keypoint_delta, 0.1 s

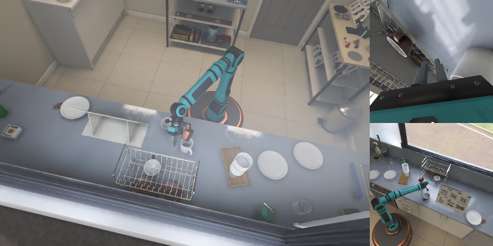R 2 1222 568, -12 66 -74, 53 68 51, 19. Base. Camera 1329, 5 86 51, 100 -6 0

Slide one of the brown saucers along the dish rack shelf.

R492501435525495492504500500 B500500500
